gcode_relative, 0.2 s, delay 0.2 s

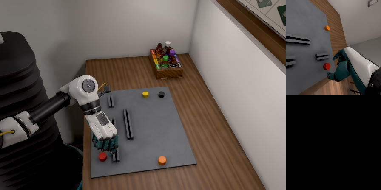R 220 -465 56, -30 -12 -95, 36 -93 0, 31, tips 15 15 124, 15 79 125, 7 44 74, -10 41 66, -21 39 60. Base. Camera 53 -921 735, 43 60 -67, 83 -56 3

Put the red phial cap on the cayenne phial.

G91 G1 X0.3 Y0.4 Z0.1 A0.0 B0.0 C0.0 S31.8
